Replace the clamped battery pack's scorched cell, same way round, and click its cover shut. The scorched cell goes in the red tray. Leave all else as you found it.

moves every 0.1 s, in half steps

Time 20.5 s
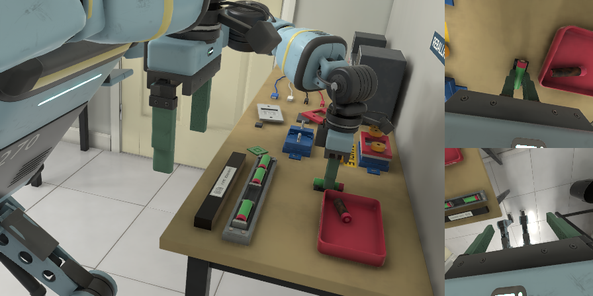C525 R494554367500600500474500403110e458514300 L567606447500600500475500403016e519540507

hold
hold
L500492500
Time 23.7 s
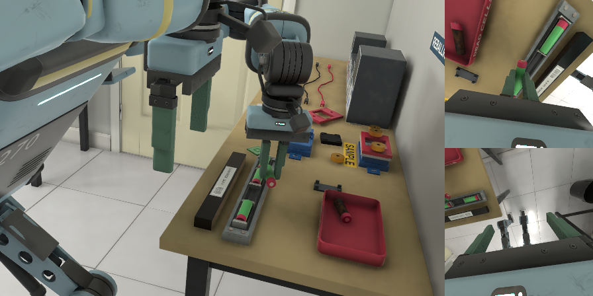C525 R494554367500600500474500403110e457514300 L532595430500600500400500501016e519533506

L465500483500536500500
L471504486500532500500
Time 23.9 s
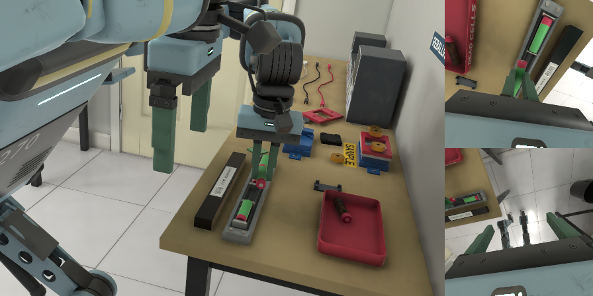C525 R494554367500600500474500403110e458514300 L528595428500600500401500515016e519534505

L477508488500526500500
L486520492500516500500
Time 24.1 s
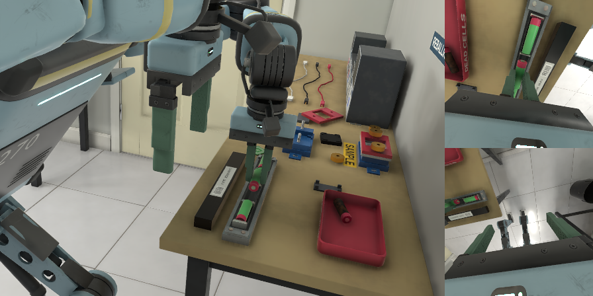C525 R494554367500600500474500403110e458514300 L526596427500600500403500523016e519534504

L491532496500508500500
L496534499
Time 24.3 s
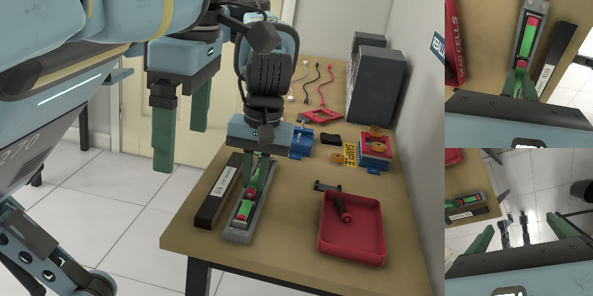C525 R494554367500600500474500403110e458514300 L525600427500600500403500525016e520536503

L500530500
L500528500
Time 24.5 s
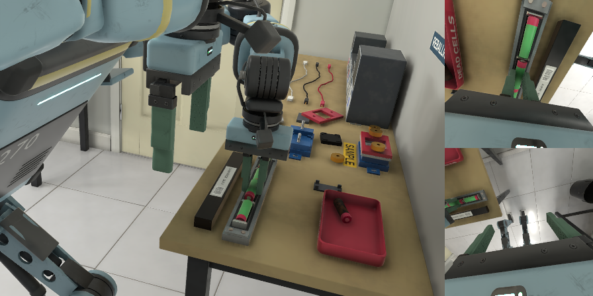C525 R494554367500600500474500403110e458514300 L525601427501600500403501525016e520537503

L500538500
L499548502500500503500
